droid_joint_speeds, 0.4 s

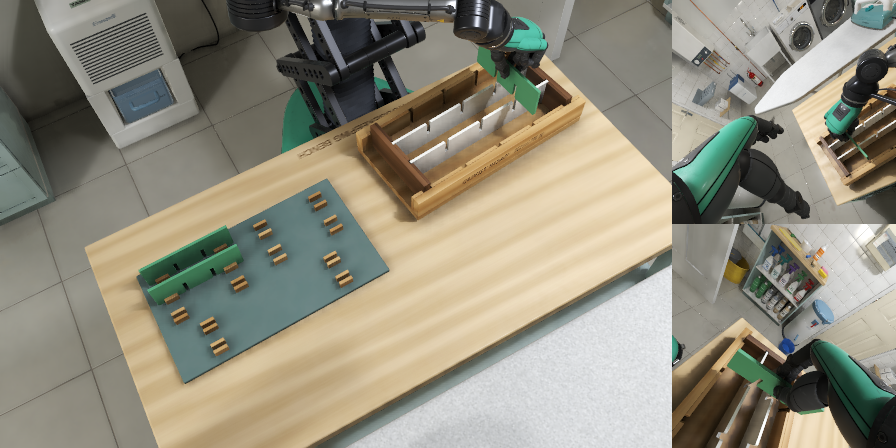R joints 115 23 -101 77 130 -60 -48, 543 37 134, 4 1 -100, -5 100 1, 0, tips 15 39 125, 23 55 126, 6 54 126, -10 43 56, -22 42 51. L joints 133 45 -72 102 90 -105 56, 457 149 385, 0 0 -100, -100 0 0, 96, tips 15 12 123, 21 -106 124, 4 -106 125, -13 -107 122, -28 -104 102. Torso joints 205. Camera 1148 -562 1038, -48 18 -86, 50 86 -9

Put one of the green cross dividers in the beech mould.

[-0.11, 0.09, 0.08, 0.07, 0.03, 0.06, -0.17, 1.00, 0.000, 0.000, 0.000, 0.000, 0.000, 0.000, 0.000, 0.000, 0.000, 0.000, 0.000, 0.000, 0.000, 0.000, 0.000, 0.00, 0.00, 0.00, 0.00, 0.00, 0.00, 0.00, 0.00, 0.000, 0.000, 0.000, 0.000, 0.000, 0.000, 0.000, 0.000, 0.000, 0.000, 0.000, 0.000, 0.000, 0.000, 0.000, 0.000]
